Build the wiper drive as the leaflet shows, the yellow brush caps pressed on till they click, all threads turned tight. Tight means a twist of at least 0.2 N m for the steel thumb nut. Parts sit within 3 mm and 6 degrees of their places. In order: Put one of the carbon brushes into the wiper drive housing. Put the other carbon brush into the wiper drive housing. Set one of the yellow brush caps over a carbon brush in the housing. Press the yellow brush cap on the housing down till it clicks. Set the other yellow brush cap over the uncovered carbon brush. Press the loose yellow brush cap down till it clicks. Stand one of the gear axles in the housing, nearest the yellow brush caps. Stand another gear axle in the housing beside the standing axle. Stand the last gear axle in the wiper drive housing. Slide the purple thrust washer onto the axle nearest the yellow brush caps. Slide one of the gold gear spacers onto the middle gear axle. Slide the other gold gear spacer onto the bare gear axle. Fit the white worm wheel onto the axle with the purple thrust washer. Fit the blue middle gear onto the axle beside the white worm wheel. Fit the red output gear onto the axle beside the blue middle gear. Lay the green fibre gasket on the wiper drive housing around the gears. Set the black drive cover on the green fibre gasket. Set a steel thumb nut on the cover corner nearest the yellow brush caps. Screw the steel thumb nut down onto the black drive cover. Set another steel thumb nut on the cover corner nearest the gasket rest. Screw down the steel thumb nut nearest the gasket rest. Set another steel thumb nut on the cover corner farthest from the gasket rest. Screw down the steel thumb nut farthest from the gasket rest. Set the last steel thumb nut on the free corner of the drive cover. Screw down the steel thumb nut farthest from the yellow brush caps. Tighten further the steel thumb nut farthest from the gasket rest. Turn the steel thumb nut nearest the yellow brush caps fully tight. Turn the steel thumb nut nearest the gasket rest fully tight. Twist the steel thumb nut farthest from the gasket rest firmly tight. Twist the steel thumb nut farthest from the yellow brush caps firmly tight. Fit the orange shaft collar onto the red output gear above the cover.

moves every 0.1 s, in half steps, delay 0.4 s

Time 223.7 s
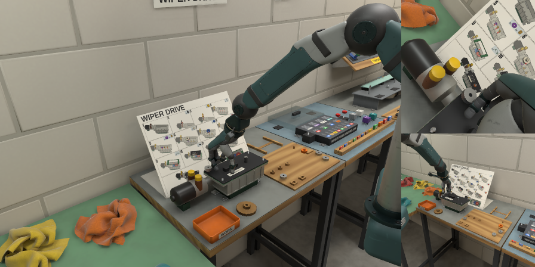C525 R515629460515598487425520563032t515513625i515575626m507544574e586519407

R498500531501504502500
R527498525501506502500
R542498514500508500500
R551500510500508500500
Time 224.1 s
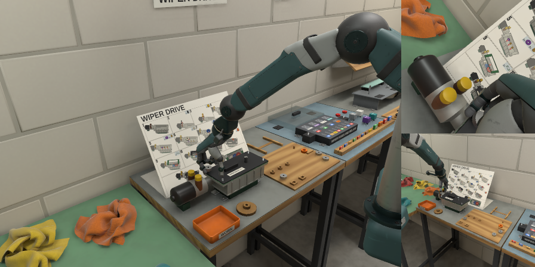C525 R506629458517598487422521559034t515513625i515579626m507544574e582523406

R556502509499508498500i498489500
R546504496499504498500i498481500
R518502470499498498500i501480500
R485500459500492500500i500494500
